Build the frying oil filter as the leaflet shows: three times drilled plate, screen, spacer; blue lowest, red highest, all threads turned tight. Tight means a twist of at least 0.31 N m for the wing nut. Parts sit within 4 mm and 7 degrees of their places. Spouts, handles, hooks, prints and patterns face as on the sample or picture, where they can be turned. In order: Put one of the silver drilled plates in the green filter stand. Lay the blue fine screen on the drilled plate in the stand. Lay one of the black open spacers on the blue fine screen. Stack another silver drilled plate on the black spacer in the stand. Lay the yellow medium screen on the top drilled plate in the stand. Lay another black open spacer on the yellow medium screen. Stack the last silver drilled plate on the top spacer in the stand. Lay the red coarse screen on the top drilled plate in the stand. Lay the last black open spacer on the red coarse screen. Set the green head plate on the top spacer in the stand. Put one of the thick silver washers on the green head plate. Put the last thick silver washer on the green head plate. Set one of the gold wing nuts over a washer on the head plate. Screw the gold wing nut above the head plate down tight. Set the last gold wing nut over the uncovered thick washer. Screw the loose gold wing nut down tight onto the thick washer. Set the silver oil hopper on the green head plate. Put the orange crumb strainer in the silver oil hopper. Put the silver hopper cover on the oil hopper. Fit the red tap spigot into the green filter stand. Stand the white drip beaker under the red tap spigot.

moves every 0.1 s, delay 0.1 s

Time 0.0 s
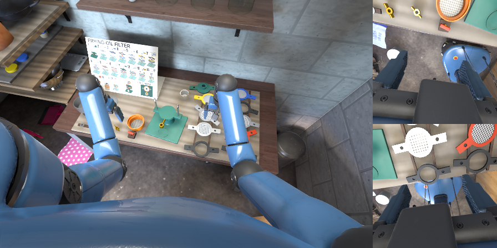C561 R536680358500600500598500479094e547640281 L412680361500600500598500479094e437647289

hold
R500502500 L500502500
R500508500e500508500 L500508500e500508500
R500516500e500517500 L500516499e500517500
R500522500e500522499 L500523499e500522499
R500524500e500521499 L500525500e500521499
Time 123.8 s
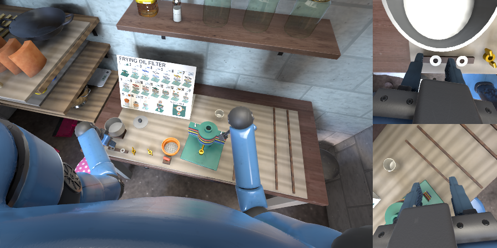C561 R564672340536588530564500423050e552652249 L395726348506599516593500462042e436651275

hold
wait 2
L502508496
L503516494
L502518495
L500515498
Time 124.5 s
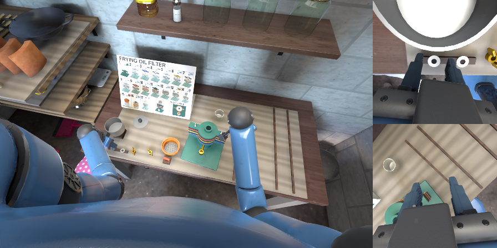C561 R564672340536588530564500423050e551652249 L396732346506599516593500462042e436651274

L500512499
L500509500501500500460
L500505500501500500460
L500501500500500500460
hold
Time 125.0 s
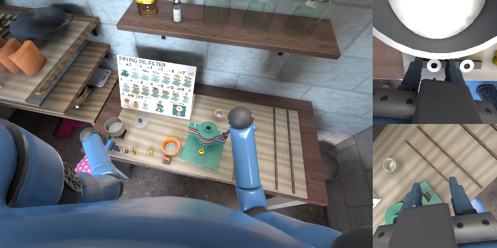C561 R564672340536588530564500423050e552652249 L396736346506598516593500462040e435651275

L500500500500500500461
hold
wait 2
L500499500
L501493500
L502484500
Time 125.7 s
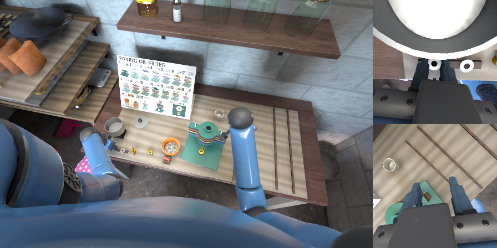C561 R564672340536588530564500423050e552652249 L396735346506598516593500462023e435651275

L508476501500501500500
L518471501500502500500
L531471503
L542473504500502499500
L547475505500502499500
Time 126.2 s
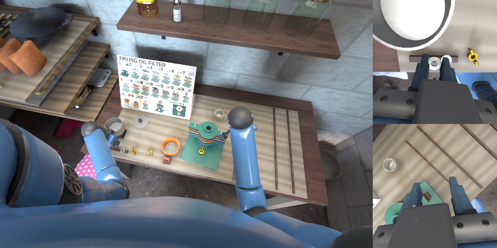C561 R564672340536588530564500423050e552652249 L409720347507598516592500460023e442653268

L549477506500502499500
L549479506
L549480506500502499500
L550480506
L550480506500502499500
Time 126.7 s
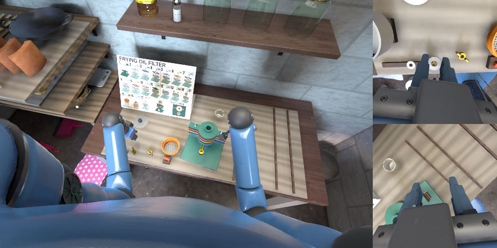C561 R564672340536588530564500423050e552652249 L436708350507598516590500457023e447653262

L550480506
L550480506500502500500
L550480506
L550480506500502499500
L550480507
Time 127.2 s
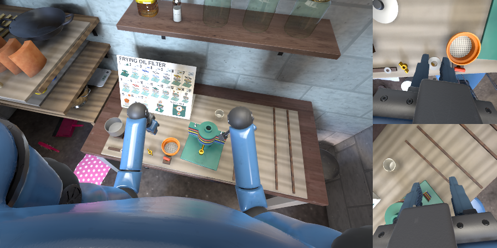C561 R564672340536588530564500423050e551652249 L463697353507598516589501454023e449653265

L550480507500502499500
L550481506
L550481506500502499500
L551483506
L551486506500502500500
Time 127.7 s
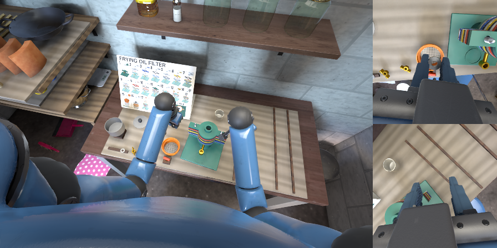C561 R564672340536588530564500423050e552652249 L491687355508598516587500452023e456651276

L548492506
L543497505500501499500
L532501503500501499500
L520503502
L509502501
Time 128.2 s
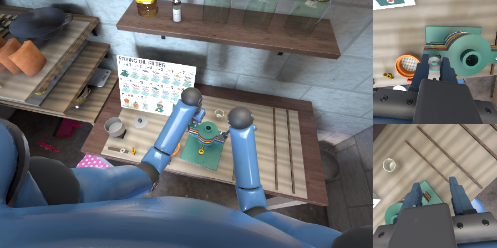C561 R564672340536588530564500423050e551652249 L512686357509598515586500450023e465648283

L502500500
hold
hold
L499502498501501499500
L499505497502501499500
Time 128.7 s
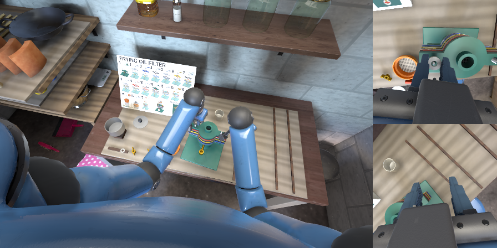C561 R564672340536588530564500423050e551652249 L512686357510598516586500449023e465648283

L499506498
L499506500
L499507500
L500507500
L500507500
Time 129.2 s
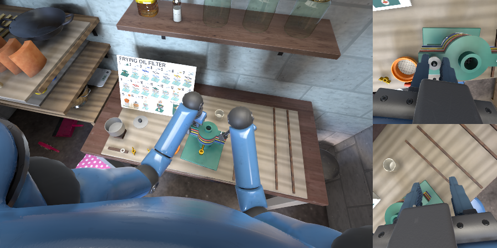C561 R564672340536588530564500423050e552652249 L512690357510598517586500449023e464649281

L500507500
L500505500
L500503500
hold
hold
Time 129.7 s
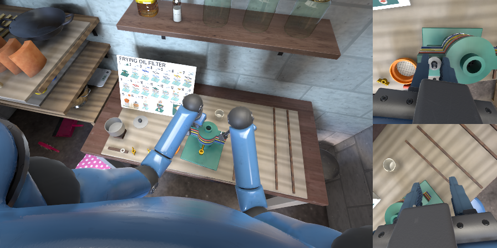C561 R564672340536588530564500423050e552652249 L512693357510598517586500449023e464649281

hold
hold
hold
L500499499
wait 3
R505497495 L500501500500500500515
R511493489
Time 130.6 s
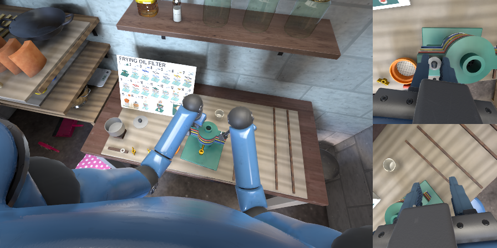C561 R564672339536588530564500423050e552652248 L512693357510598517586500449023e464649280

R518489483
R523487479
R527485476
R528483474 L500498499
R526485476 L499490498
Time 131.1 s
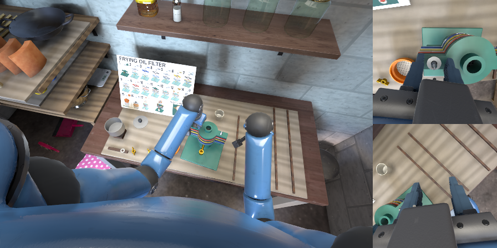C561 R577664327536588531564500423050e554653240 L512692357510598517586500449038e463649281

R522487480 L498482496
R516491485 L495476495500501500500
R510494491 L490475494499503500504
R505497495 L474485492498506501500
L458498491497508502500
